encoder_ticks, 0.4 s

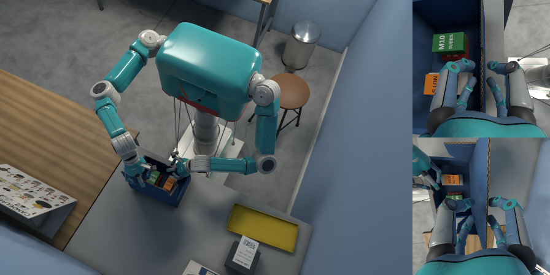R joints 87 24 -53 68 79 -89 99, 568 -15 274, 18 26 -95, 76 -64 -3, 36, tips 0 -24 123, 24 0 123, 0 25 123, -25 0 123. L joints 34 28 -43 108 57 -68 104, 412 24 58, 14 -64 -76, -73 -58 36, 31, tips 0 23 123, 24 0 123, 0 -21 123, -23 0 123. Torso joints 443. Base. Camera 806 362 1435, -40 -18 -90, -45 89 2
3039,2322,1448,2817,2949,1038,3169,36,0,-24,123,24,0,123,0,25,123,-25,0,123,2431,2365,1560,3275,2701,1270,3231,31,0,23,123,24,0,123,0,-21,123,-23,0,123,443,0,0,2048

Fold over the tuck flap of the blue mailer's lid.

3041,2321,1448,2816,2950,1037,3170,20,0,-17,123,15,0,123,0,15,123,-18,0,123,2426,2364,1556,3268,2698,1275,3226,29,0,19,123,19,0,123,0,-19,124,-19,0,123,442,0,0,2048
